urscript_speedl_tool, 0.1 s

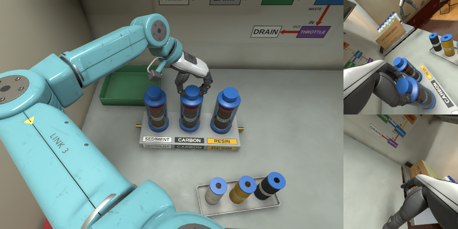R 513 413 138, 0 100 0, 53 0 85, 96, tips 15 -12 123, 21 106 124, 4 106 125. L 49 452 401, -1 100 0, -99 -1 -13, 37, tips 15 -20 124, 22 -72 125, 4 -72 125. Base. Camera 671, -2 82 58, 100 2 0

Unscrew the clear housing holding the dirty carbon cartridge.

speedl(in_tool([0.000, 0.000, 0.000, 0.00, 0.00, 0.00]), a=5) # right
rq_move(0) # right
set_thumb([0.000, 0.000, 0.000]) # right
set_index([0.000, 0.000, 0.000]) # right
set_middle([0.000, 0.000, 0.000]) # right
speedl(in_tool([0.000, 0.000, 0.000, 0.03, 0.00, -1.58]), a=5) # left
rq_move(196) # left
set_thumb([-0.001, 0.011, -0.001]) # left
set_index([0.000, 0.000, 0.000]) # left
set_middle([0.000, 0.000, 0.000]) # left
set_base([0.000, 0.000, 0.00])
